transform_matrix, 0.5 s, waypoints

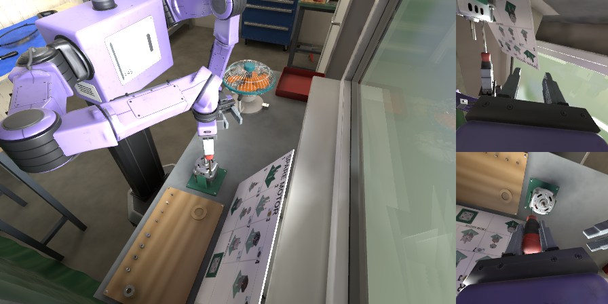R 454 -119 229, 0 0 -100, -56 83 0, 30. L 445 68 174, 80 -60 -6, 60 80 -1, 46. Base. Camera 721 -513 755, -29 58 -76, 89 46 1
right matrix: -0.830 -0.557 -0.002 0.454 -0.557 0.830 0.000 -0.119 0.002 0.000 -1.000 0.229; gripper: 0.030
left matrix: -0.054 0.597 0.801 0.445 0.030 0.802 -0.596 0.068 -0.998 -0.008 -0.061 0.174; gripper: 0.046
base: 0.000 0.000 0.000

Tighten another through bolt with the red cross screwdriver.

right matrix: 0.229 -0.973 -0.001 0.452 -0.973 -0.229 0.000 -0.117 0.000 0.001 -1.000 0.229; gripper: 0.000
left matrix: -0.053 0.598 0.800 0.445 0.037 0.801 -0.597 0.068 -0.998 -0.002 -0.065 0.175
base: 0.000 0.000 0.001
